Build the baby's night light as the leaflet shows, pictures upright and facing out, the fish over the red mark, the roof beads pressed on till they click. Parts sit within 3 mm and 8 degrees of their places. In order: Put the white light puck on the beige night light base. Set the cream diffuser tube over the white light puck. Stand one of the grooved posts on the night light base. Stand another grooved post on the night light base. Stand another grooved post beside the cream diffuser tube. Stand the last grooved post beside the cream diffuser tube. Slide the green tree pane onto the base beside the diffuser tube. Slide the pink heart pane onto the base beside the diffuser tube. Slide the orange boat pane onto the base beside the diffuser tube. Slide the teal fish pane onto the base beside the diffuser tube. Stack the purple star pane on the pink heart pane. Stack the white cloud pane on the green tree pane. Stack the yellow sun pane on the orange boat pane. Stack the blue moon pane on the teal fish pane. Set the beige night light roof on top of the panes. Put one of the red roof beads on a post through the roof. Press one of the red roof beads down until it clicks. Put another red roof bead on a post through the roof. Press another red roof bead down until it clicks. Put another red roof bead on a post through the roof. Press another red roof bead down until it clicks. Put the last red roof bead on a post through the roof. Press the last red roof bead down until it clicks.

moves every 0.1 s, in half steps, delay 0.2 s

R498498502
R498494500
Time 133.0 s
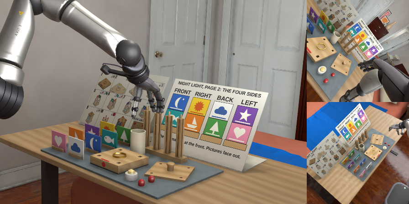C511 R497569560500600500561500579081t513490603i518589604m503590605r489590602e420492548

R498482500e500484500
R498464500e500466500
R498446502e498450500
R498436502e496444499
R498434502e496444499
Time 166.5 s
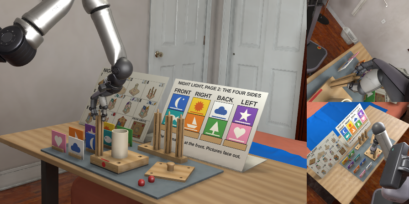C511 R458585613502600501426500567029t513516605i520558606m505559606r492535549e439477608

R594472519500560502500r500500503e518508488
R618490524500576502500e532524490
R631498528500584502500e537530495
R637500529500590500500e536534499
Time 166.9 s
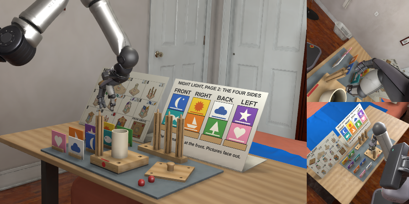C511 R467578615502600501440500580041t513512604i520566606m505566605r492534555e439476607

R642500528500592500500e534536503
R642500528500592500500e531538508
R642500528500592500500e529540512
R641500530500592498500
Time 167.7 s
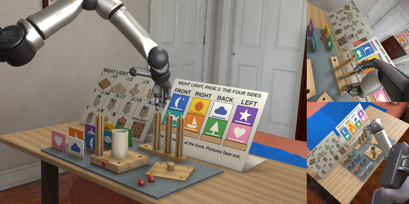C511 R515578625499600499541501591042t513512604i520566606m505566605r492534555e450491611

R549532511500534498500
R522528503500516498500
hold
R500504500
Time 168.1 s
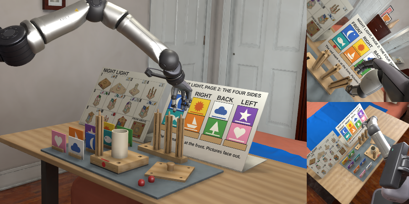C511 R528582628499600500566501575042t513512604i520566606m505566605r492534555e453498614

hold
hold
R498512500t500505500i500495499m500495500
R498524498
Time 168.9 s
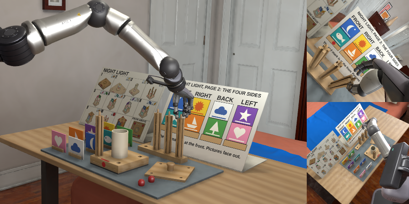C511 R529587628500600500567500574031t513517604i520561605m505561605r492534555e454501614

Rt500503500i500496500m500495500
Rt500503500i500496500m500495500
R498502500t500503500i500496500m500495500
Rt500503500i500496500m500495500
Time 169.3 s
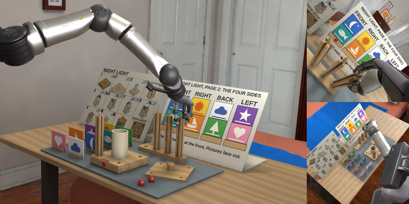C511 R529593628500600500567500574022t513520604i520556605m505554605r492534555e456504614

Rt500501500i500496500m500497500
Rt500499500i500495500m500501500
Rt500501500i500499500m500499499
Rt500506499m500497499
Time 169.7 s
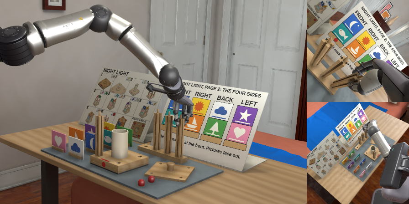C511 R529593628500600500567500574018t513521604i520551605m505551606r492534555e456504613

Rt501510498i499499499m500495498r500500497
Ri499498499
R498488500i499496499e499490492
R498470500t500507499r500500498e492480497
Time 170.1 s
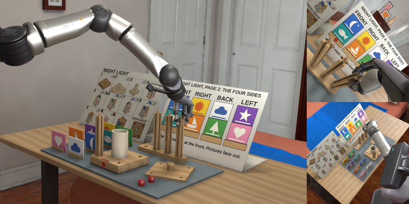C511 R529593628500600500567500574016t513522604i520552605m506550605r492534553e456505613

R494448497r500500498e486468500
R487430494r500500498e477454503
R466432481e470440500
R436448463i500497499r500501498
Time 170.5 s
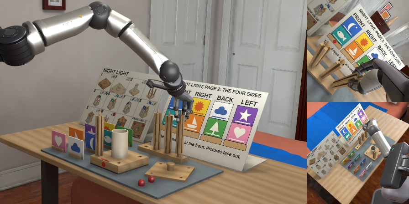C511 R529588628500600500567500574016t513522605i520551605m506550605r492534551e455502613

R405468443
R381482429
R366486421
R358488418
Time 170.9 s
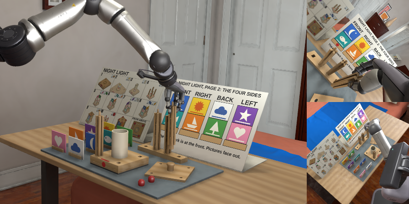C511 R516580620500600500567500574016t513522605i520551605m506550605r492535549e448487611

R356490416
R356490416
R368496421
R384506434
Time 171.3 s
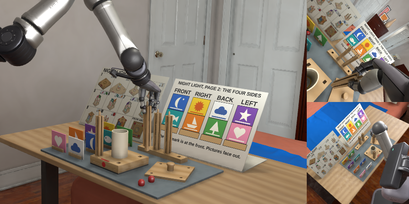C511 R497578608500600500567500574016t513522605i520551605m506550605r492535549e441478607

R414522452
R449536473
R478538487
R492526497
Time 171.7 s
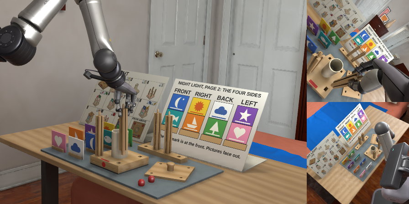C511 R479580597500600500567500574016t513522605i520551605m506550605r492535549e437473604

R496512499
hold
hold
hold
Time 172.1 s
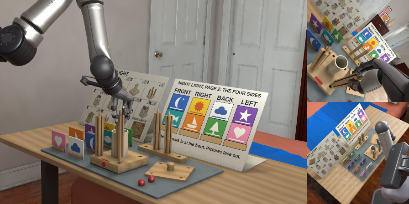C511 R477584596499600500567500574016t513522605i520551605m506550605r492535549e441476603

hold
R500500502498498502500
R500502502497494504500
R498504502
R498508500498496502500
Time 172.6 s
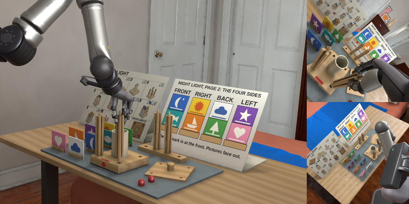C511 R477585596499600499566502575016t513522605i520551605m506550605r492535549e441476603

R498512500
R498514500
R498514502
R498514502
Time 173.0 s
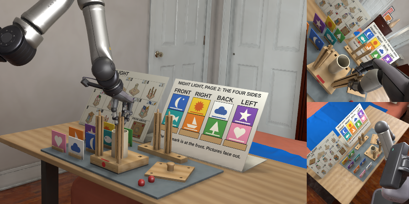C511 R477587596498600498565503576016t513522605i520551605m506550605r492535549e442477603

R498514502
R498512500
R498510500
hold
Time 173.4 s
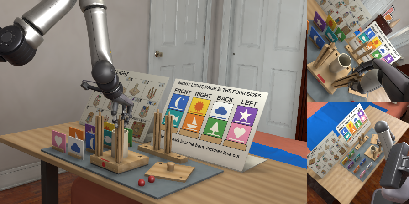C511 R477589596498600498565503576016t513522605i520551605m506550605r492535549e444479603

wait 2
R498496502t500505499i499499500m500497500
Rt500501500i500499500m500499500
R500492502t500499500i500501500m500501500
R498490500t500497500i500502500m500503499
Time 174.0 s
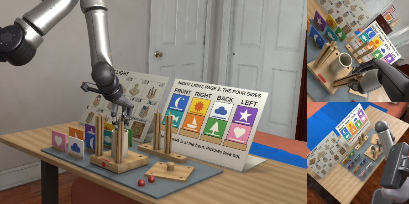C511 R477590596498600498565503576016t513522605i520551605m506550605r492535549e445479603

R498476500t500497500i500504500m500504500
R498460502t500494500i500508500m500509500r500500501e470472500
R505434511t500491500i500513500m500513500r500499504
R513420524t500494500i500510500r500499505
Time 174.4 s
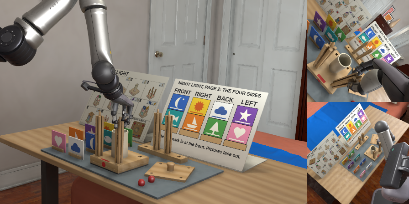C511 R477587596498600498565503576023t513519605i520554605m506554605r492535549e442477603

R531430553r500499505
R549454581500502498500
R566478608
R576492622502502498500t500501500
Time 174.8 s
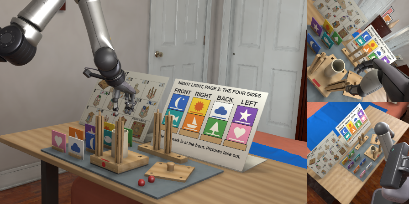C511 R480576601498600498565503576041t513512605i520566606m506566605r492534554e433471607

R579496628
R579498630502502498500
R577498630503502496500
R575502627
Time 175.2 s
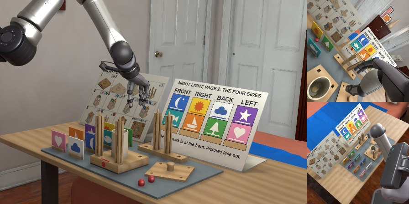C511 R491575618498600499566502575041t513512605i520566606m506566605r492534555e433474612

R567514614503502496500
R558530595
R538542562
R520544533
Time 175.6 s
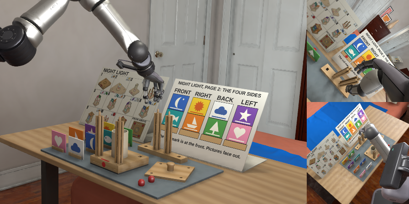C511 R504575638499600499567501575041t513513605i520566606m506566605r492534555e435481620

R507532511
hold
hold
hold
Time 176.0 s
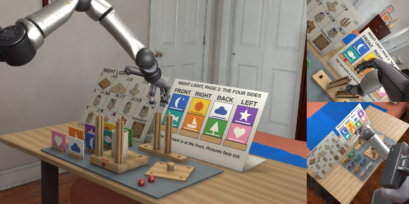C511 R509582647500600500567500574041t513513605i520566606m506566605r492534555e439489624

R498498500
hold
R498504500t500506500i500494500m500495500
R498516500500502500500
R498530498i500494500m500495500
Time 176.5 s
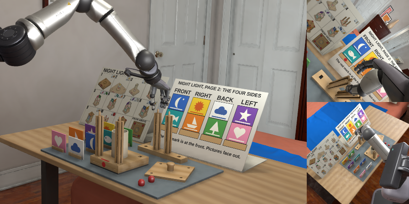C511 R509583647500600500567500574038t513514605i520564606m506565605r492534555e440489624

R498540498t500505500i500494500m500495500
R498542498t500505500i500494500m500495500
R498538500t500505500i500494500m500495500
R498528500t500505500i500494500m500495500
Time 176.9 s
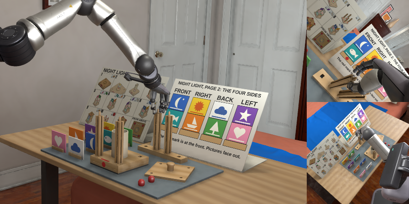C511 R509589646500600500568500574024t513521605i520556606m506558605r492534555e442493624

Rt500505500i500494500m500495500
Rt500501500i499499500m500495500
Rm500495500
R498500500t500508498i499495498m499499499
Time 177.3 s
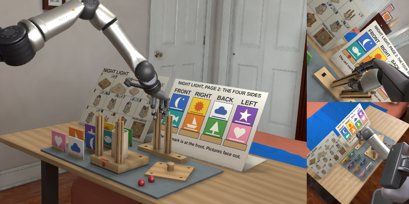C511 R509592646500600500568500574017t513523605i521552606m506553605r492534555e444495625

Rt501512497i499493498m499498498r500500498
hold
Rr500500497
hold
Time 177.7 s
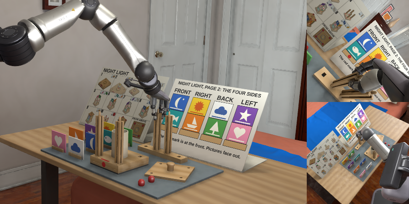C511 R509593646500600500568500574015t512524605i520552606m505553605r492534553e444495625

Rm500497499r500500498
R498496500
R498482500r500500498
R498464500
R496446499
R490436497r500501499e478458487
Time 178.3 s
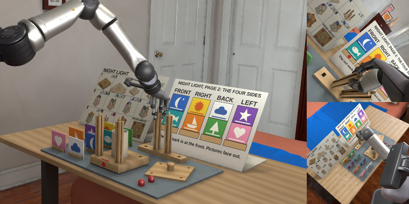C511 R509592646500600500568500574016t512524605i520552606m505553605r492534550e444495625

R471438488
R447446477
R415464460
R392476451r500501499
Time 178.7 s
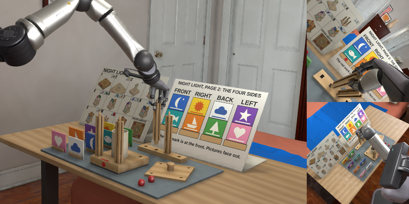C511 R507582646500600500568500574015t512524605i520552606m505553605r492534549e440488623

R376484445
R374490444500500500500
R388502448
R409518459e461494523
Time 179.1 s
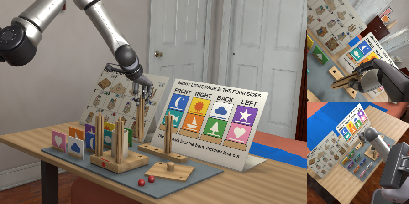C511 R487578637500600500568499574015t512524605i520552606m505553605r492535548e428476621

R443532474
R472538486
R491530495
hold
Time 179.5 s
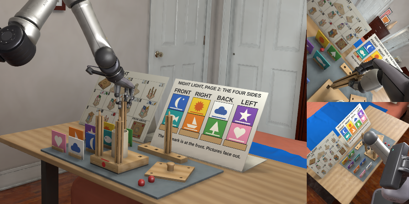C511 R476582631500600500568500574015t512524605i520552606m505553605r492535548e423476624

hold
hold
hold
hold
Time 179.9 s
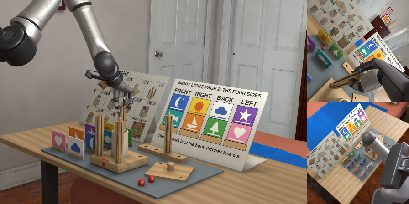C511 R476584631500600500568500574015t512524605i520552606m505553605r492535548e425478625

R498500500502502500500
R496500499504506503500
R496504499504508503500
R496506499
R498510500
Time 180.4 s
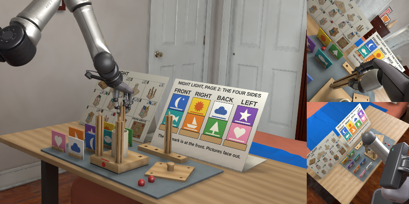C511 R476584631499600501569500572015t512524605i520552606m505553605r492535548e425478625

R498512500
R498514500
R498514500
R498514500
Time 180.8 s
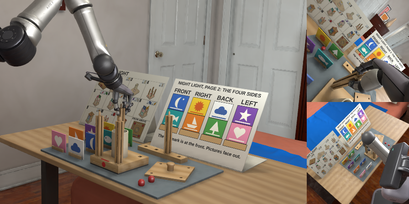C511 R476586631499600502570500571015t512524605i520552606m505553605r492535548e426479626

R498514502
R498512502
hold
hold
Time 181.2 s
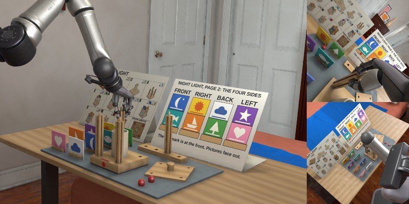C511 R476589631499600502570500571015t512524605i520552606m505553605r492535548e427481627

hold
R498498500t500506499i500496499m500498499
R498496500t500501500i500499500m500499500
R498494500t500499500i500501500m500501500
R498488500t500498500i500503500m500503500
